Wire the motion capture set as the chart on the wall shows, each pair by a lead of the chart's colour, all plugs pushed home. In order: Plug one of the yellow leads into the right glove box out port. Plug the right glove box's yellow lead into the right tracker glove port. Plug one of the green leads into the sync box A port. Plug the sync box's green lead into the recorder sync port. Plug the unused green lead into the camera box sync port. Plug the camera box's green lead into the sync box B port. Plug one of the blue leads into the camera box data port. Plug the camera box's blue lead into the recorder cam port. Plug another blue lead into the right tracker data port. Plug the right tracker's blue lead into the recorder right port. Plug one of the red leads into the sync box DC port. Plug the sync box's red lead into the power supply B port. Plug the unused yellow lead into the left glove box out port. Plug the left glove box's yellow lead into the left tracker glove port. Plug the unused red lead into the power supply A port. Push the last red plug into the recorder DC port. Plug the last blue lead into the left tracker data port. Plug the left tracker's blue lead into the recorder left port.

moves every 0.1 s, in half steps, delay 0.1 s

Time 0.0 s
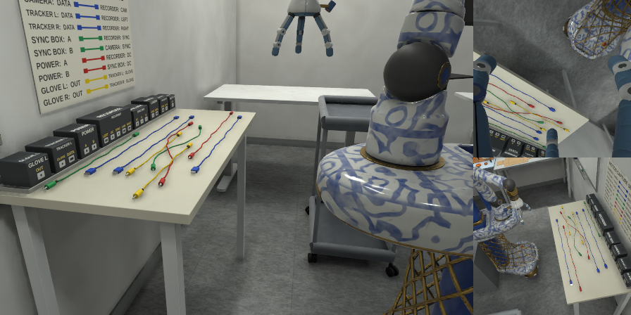C520 R545511494499600501493501400142t500418647i571541647m429541647e604438438

hold
B501498500
B504491498
B509482497
B514472495
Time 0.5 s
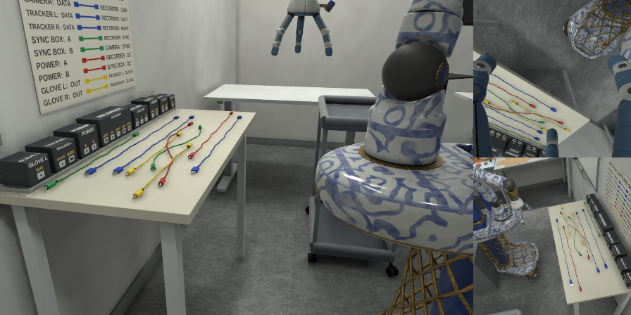C520 R544511498499600501492501400142t500418647i571541647m429541647e603438441

B518464494
B521456492
B524450491
B527444490
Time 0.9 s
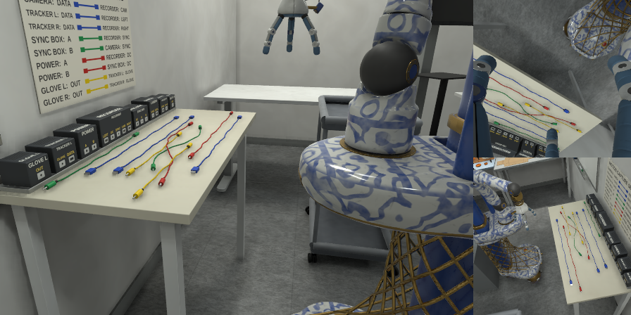C520 R540511514499600501491501400142t500418647i571541647m429541647e598438454

B529439490
B530436489
B531435488
B530437489
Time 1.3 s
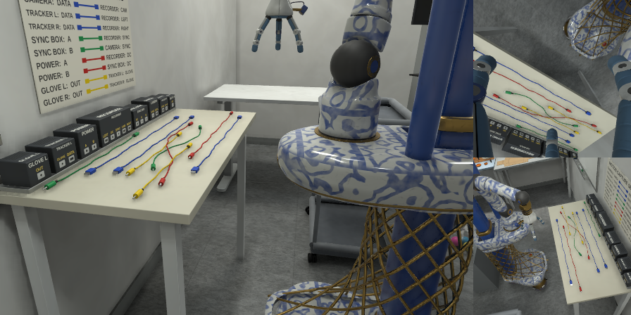C520 R533511542499600501488501401142t500418647i571541647m429541647e590438480

B531436489
B529441490
B527444490
B523451491
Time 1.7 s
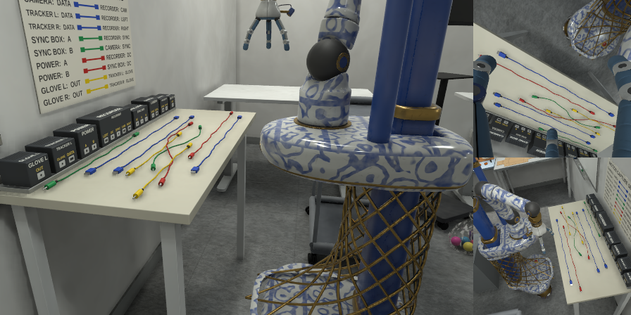C520 R526511574500600501484501401142t500418647i571541647m429541647e580438512

B521456492
B517465494
B513473496
B508483497
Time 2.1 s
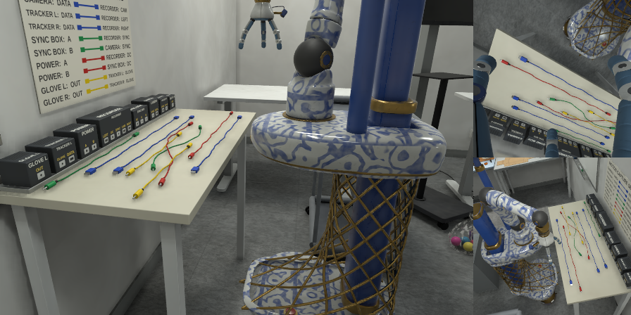C520 R523511590500600501482501402142t500418647i571541647m429541647e576438526

B504492498
hold
hold
hold
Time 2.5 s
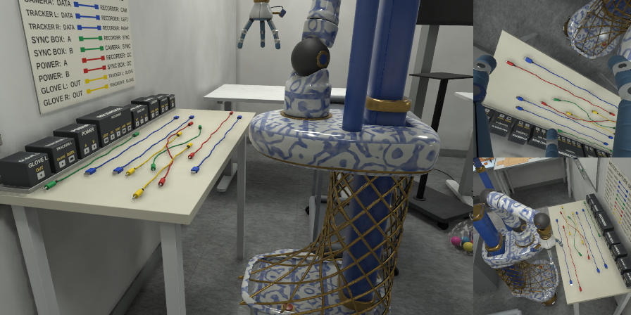C520 R523511593499600501482501402142t500418647i571541647m429541647e575438531

hold
R500504500
R500512500e500514500
R500524500e500526500
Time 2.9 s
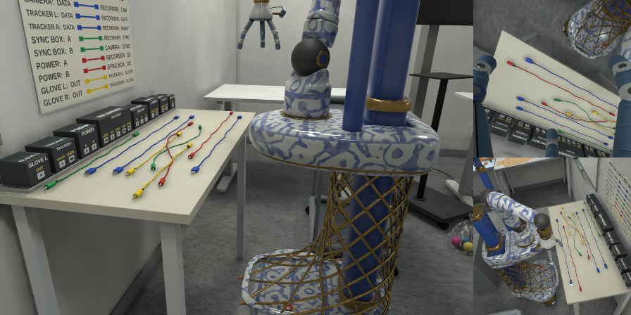C520 R523512593499600501482501402142t500418647i571541647m429541647e575438531

R500534500e500538500
R500542500e500542500
R500552500e501546502
R500554500e501546502
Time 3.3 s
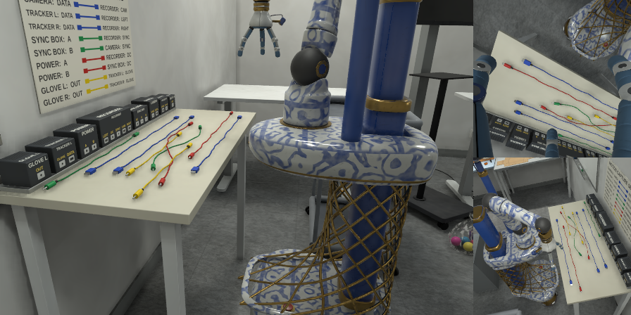C520 R523520593499600501482501402142t500418647i571541647m429541647e575445531

R500550500e501544502
R500546500e500544500
R500542500e500542500
R500540500e499542498
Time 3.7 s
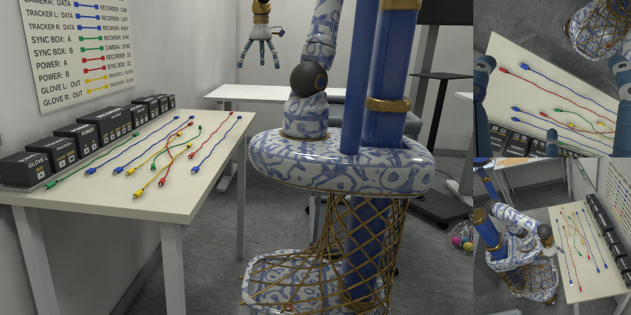C520 R523531593499600501482501402142t500418647i571541647m429541647e575457531

R500542500e500542500
R500542500e500542500
R500538500e500542500
R500540500e500542500
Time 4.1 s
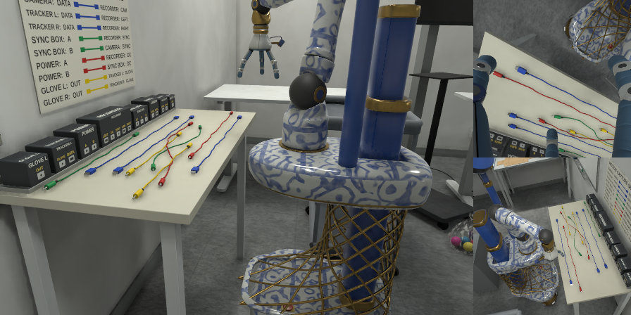C520 R523540593499600501482501402142t500418647i571541647m429541647e575465531

R499540498e500542500
R500542500e500542500
R500542500e500542500
R500544500e500542500
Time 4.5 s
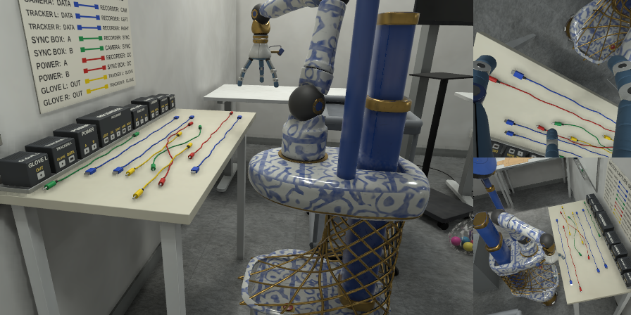C520 R523547593499600501482501402142t500418647i571541647m429541647e575472531

R500540500e500542500
R500540500e500542500
R500542500e500542500
R500540500e499542498
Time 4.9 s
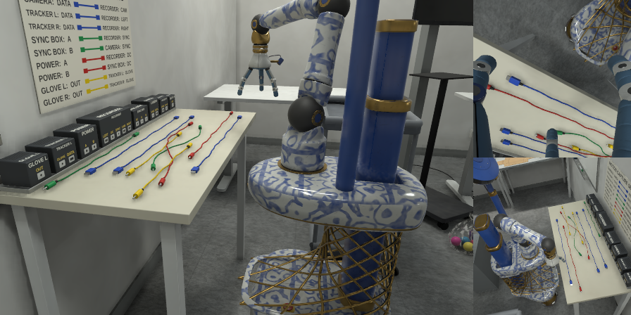C520 R523556593499600501482501402142t500418647i571541647m429541647e575481531

R500540500e499542498
R500538500e500544500
R500532500e499542498
R500522500e499532498
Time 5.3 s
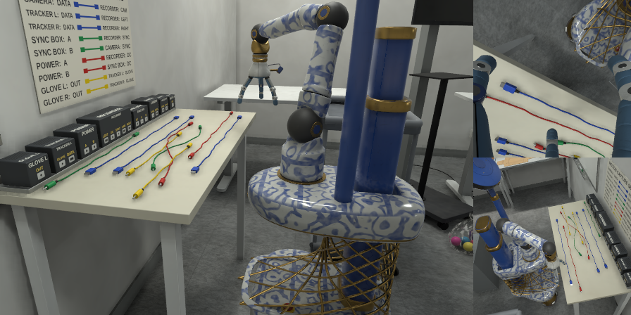C520 R523564593499600501482501402142t500418647i571541647m429541647e575490531

R500512500e499516498
R500504500
hold
hold
hold
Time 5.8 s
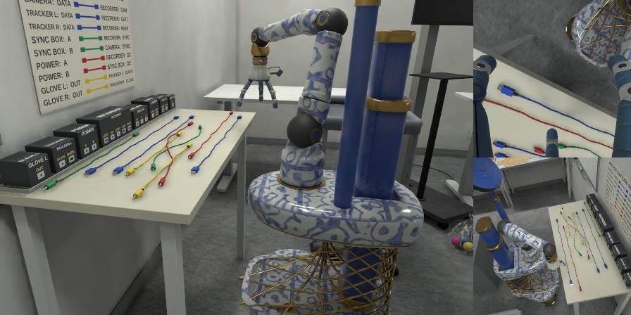C520 R523567593499600501482501402142t500418647i571541647m429541647e575494531

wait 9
R486496492499502503500t500504500i497498500m503498500
R469494481498504505500t500509500i492495500m508495500
R452490471498506508500t500512500i490494500m510494500
R442488465498508508500t500510500i491495500m509495500
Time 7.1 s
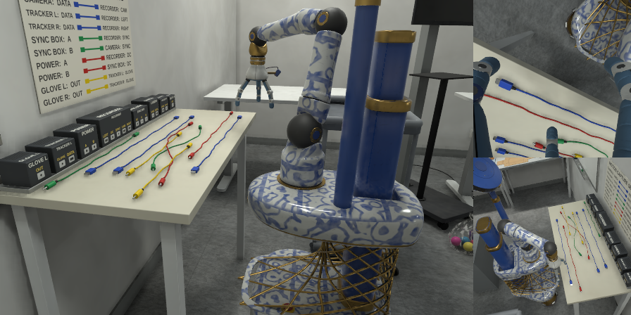C520 R518566591497600500480500402135t500424647i565537647m435537647e574493530

R436486462497510511500t500508500i491495500m509495500
R434486459497510511500t500506500i491495500m509495500
R437486459497508511500t500505500i491495500m509495500
R435486460497508511500t500506500i491495500m509495500
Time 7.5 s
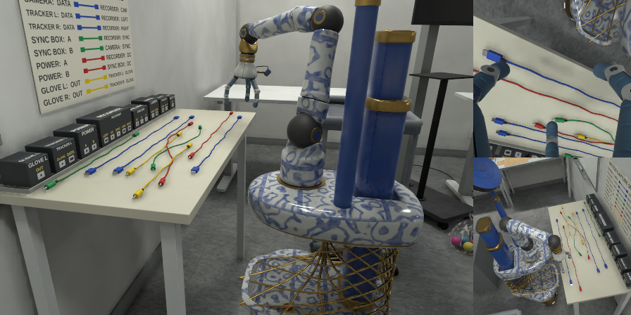C520 R505563582490600499474496404111t500435647i554531647m446531647e571492528

R433486461498510513500t500507500i491495500m509495500
R436488462498510513500t500507500i490495500m510495500
R435488460498510513500t500508500i490494500m510495500
R435490460498510513500t500508500i490494496m510494496
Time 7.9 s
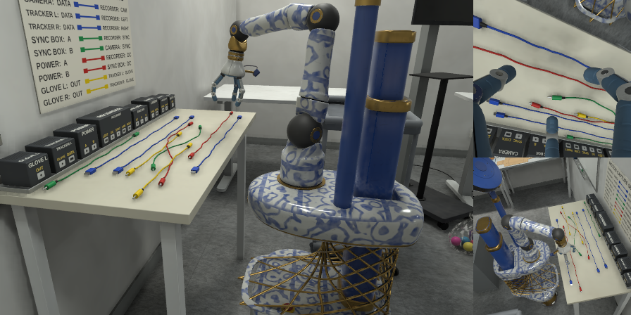C520 R489560573481598498467492406087t500444647i542525647m458525647e566491525

R435490460498510513500t500508500i490494492m510494492
R435492460498510513500t500508500i490494488m510494488
R435494460498510513500t500509497i490494489m510494489
R432494460498510513500t500511492i491495493m509494493
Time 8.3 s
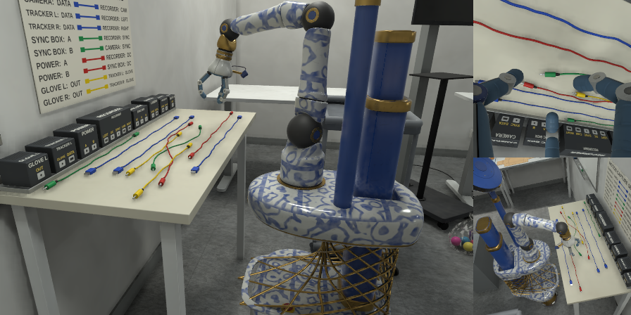C520 R477559566474597499461489408063t500453647i531518638m469518638e562490523

R435494460500510512500t500512489i491495497m509494497
R435496460500510512500t500512489i494497499m508495499
R435498460500510512500t500511492i495497499m505497499
R432500460498510513500t500508496i495497500m505498500
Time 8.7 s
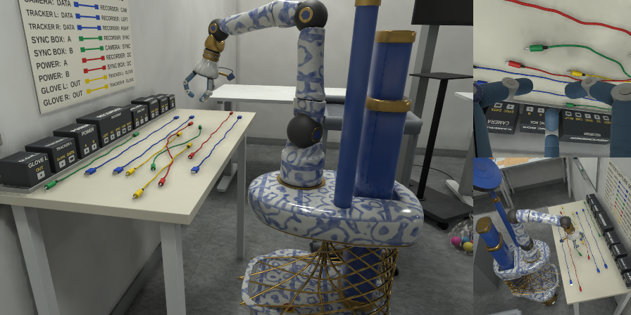C520 R463558557467594500456485412038t500468635i521513633m479512633e556489519

R432500460499510514500t500506499
R435500460501510513500t500505500i497498500m503499500
R435502460500512512500t500505500
R435504460500512512500
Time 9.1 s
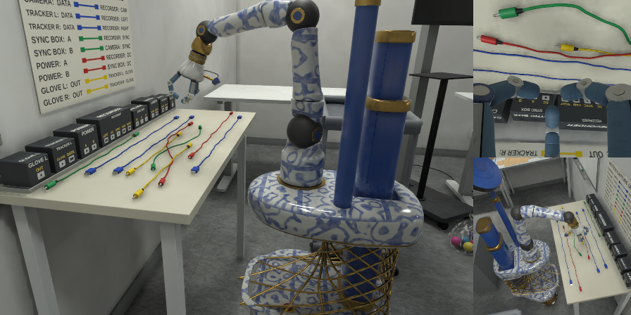C520 R448558548459591503450480416026t500477633i517510633m483510633e547489511

R432504460501510513500t500503499i497498498m503498498
R435502460502510512500t500502500i499500500m500499500
R435502460501512511500t500501499i498499499m502499499
R440502465500510512500t500503499i496498498m504498498
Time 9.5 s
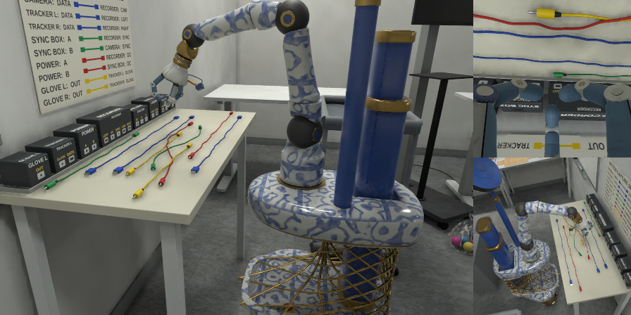C520 R434559539452588507445476420022t500479632i516509632m484509632e538490504

R450502471501508511500t500502500i501500500m499501500
R465502478499506507500t500501501i502501501m498501501e479508475
R482500487500504504500
hold
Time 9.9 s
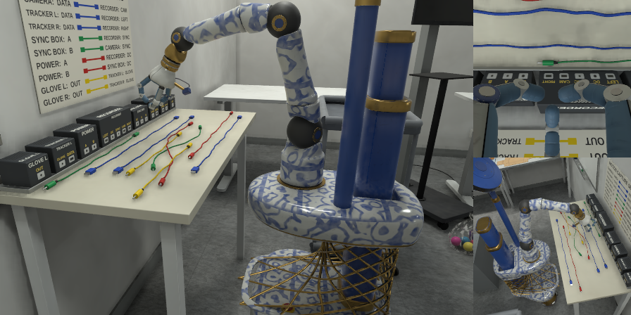C520 R426559534449585509442474423020t500481632i516509632m485509632e534492500

hold
hold
R503500501499506498500t500497500i502501500m497501500
R503502501498516496500t500492500i507504500m493504500
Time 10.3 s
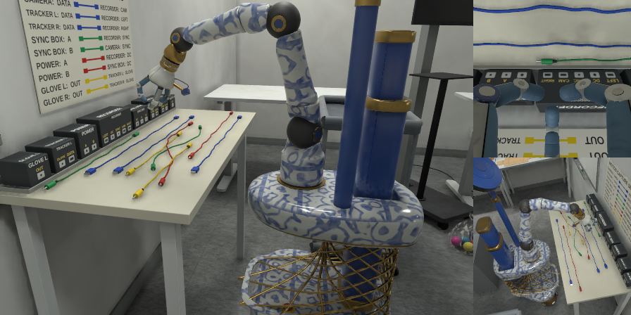C520 R426559534448585510441474424023t500480633i517510633m483510633e533492499

R504504500495524496500t500491500i507504500m492504500
R506506499494530494500t500494500
R508506498493534492500i503502500m497502500
R506506499493534492500
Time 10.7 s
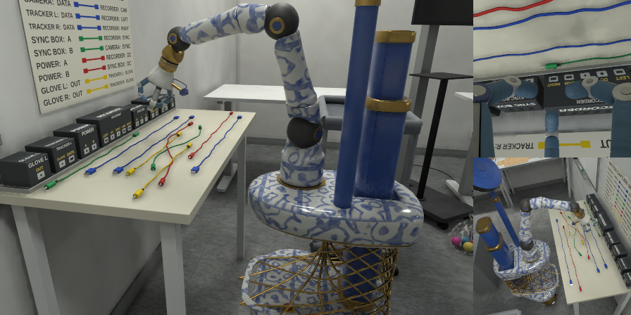C520 R427560534454587516428473436038t500472633i523513633m476513633e532493496

R506506499493534495500
R509508500493534495500
R508508498491534496500e478516469
R506506499491534496500e476516470
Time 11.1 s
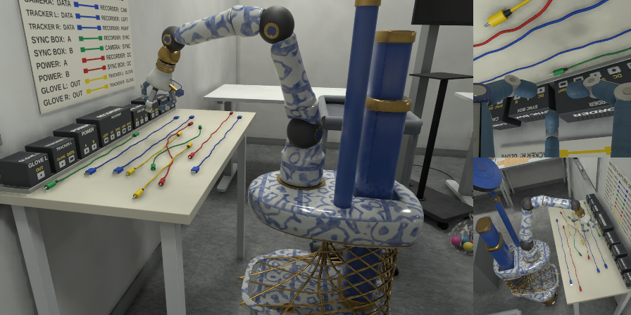C520 R429562534462590521414473457040t500472633i524514633m476514633e528495491

R506506499491534496500
R506506499491534496500
R508506498492534498500
R509506500490534499500
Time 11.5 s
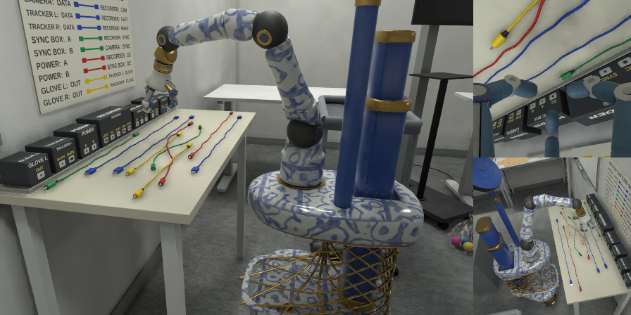C520 R431563534470592524405474485040t500472633i524514633m476514633e523499484

R507506501490534499500
R507508501491534500500
R508508498491534500500
R508506498489534501500
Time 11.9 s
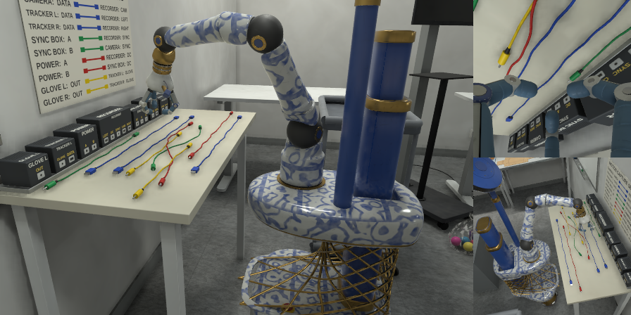C520 R432565534476594524404473510040t500472633i524514633m476514633e520501482

R506506499489536501500
R506506499490534503500e487514484
R508506498490534503500
R508506498491534505500
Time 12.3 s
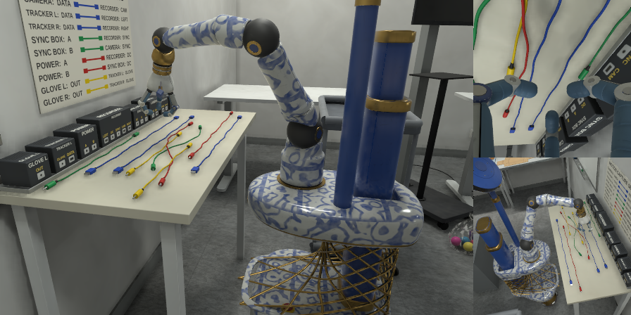C520 R434566534480595523409473533040t500472633i524514633m476514633e518503480

R507506501493536504500
R507506501493536504500
R507508501491534505500
R508508498492534507500
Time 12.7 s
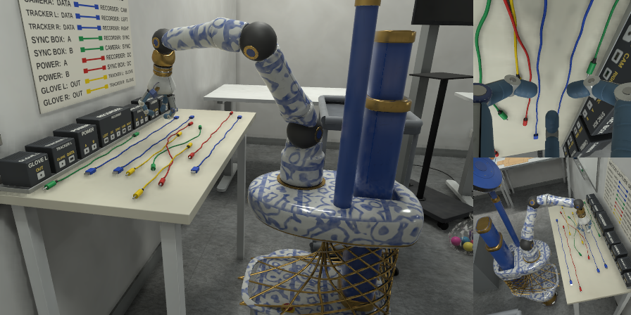C520 R436568533483596522424473559040t500472633i524514633m476514633e516506477

R508506498493534508500
R508506498493536508500
R508506498495536507500
R506508499495536507500e493514479
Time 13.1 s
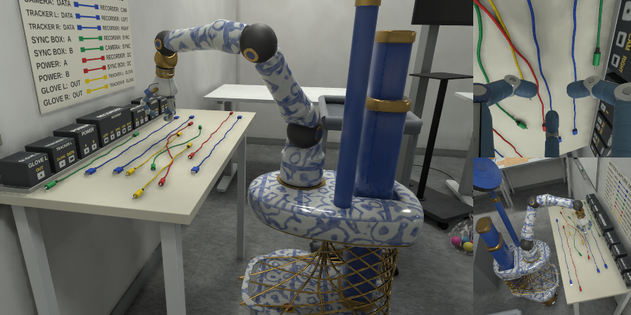C520 R437569533482596521441472576040t500472633i524514633m476514633e516506475

R507508501495536507500e495516478
R509508500496534509500e497514479
R508506498496534509500
R508506498498536508500
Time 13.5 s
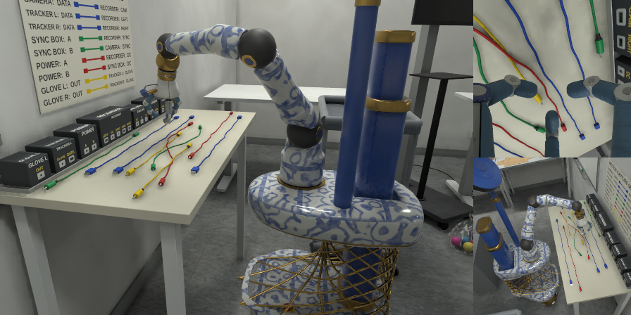C520 R439571533482596523467472590040t500472633i524514633m476514633e515510470

R506506499499536510500
R508506498499536510500
R508506498499536510500
R508508498500536509500
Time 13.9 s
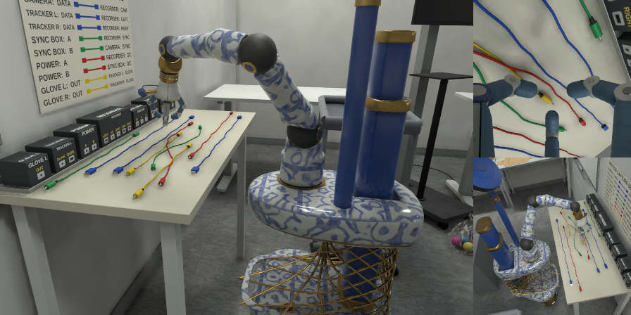C520 R440572533481595526490472596040t500472633i524514633m476514633e515512466

R507508501500536509500
R506508499501536511500
R508506498503536510500
R508506498503536510500
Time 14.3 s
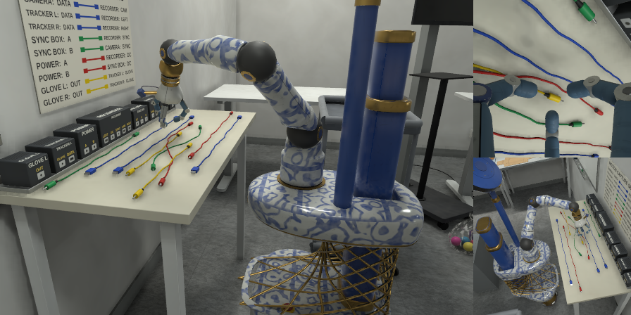C520 R441574533482593531517472595040t500472633i524514633m476514633e514516461

R508506498505536509500
R508508498505536509500e486540471
R508506498505538509500
R507508501505538509500
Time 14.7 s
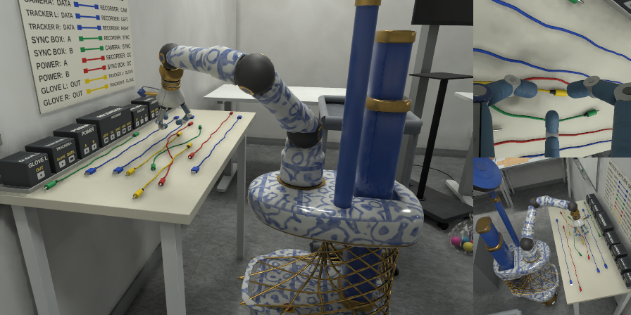C520 R443575532484591538543472586040t500472633i524514633m476514633e513523455

R507506501507536508500
R506508499506536506500
R506506499506536506500
R508506498508538507500
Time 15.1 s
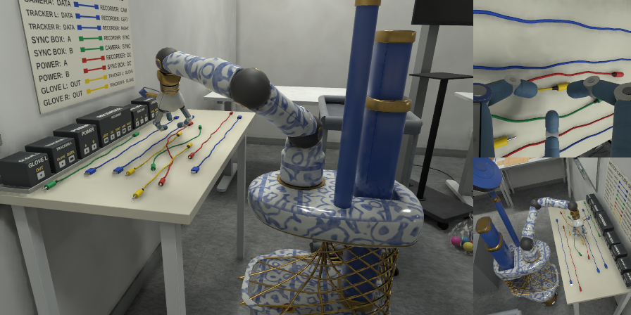C520 R445576532490589545566472570040t500472633i524514633m476514633e510531450

R508506498508538507500
R506508499507538505500
R506506499509536504500
R506506499509534504500
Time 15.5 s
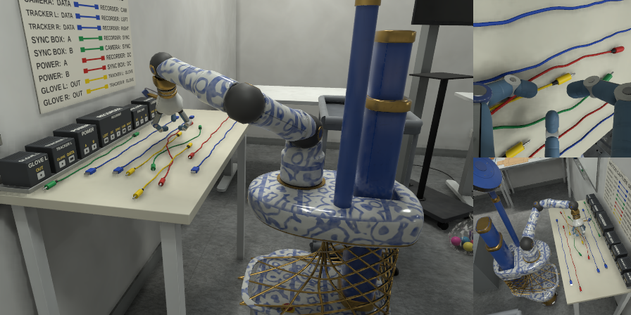C520 R447578532500585552585472545040t500472633i524514633m476514633e506542448

R506504499508528502500
R504504500505522502500
R502502499503512501500
hold
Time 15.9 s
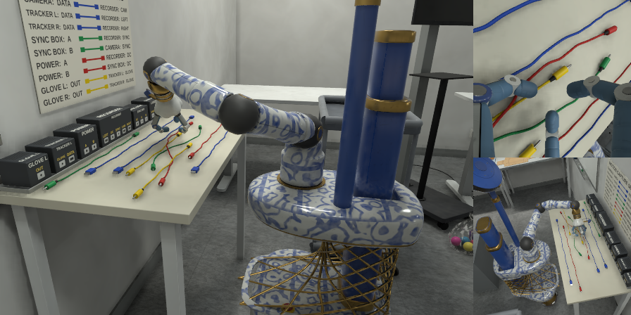C520 R448579532507583555591472530040t500472633i524514633m476514633e504546447

hold
hold
R500506509t500507500i496497500m504498500e493506504
R502512520500502500500e488510507
R501516527i496497500m504498500
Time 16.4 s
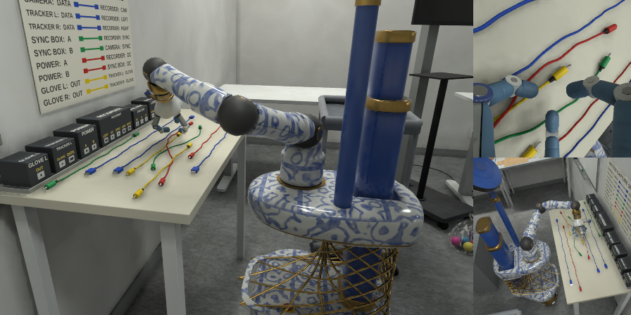C520 R448580533508583555591472529036t500475633i523513633m477513633e503547448

R504518528500502500500t500503500i496498500m504497500
R503522526500502500500t500502500i496498500m504497500
R503524521500502500500t500498500i499500500m501500500
R501522515t500502498i495498497m504498497
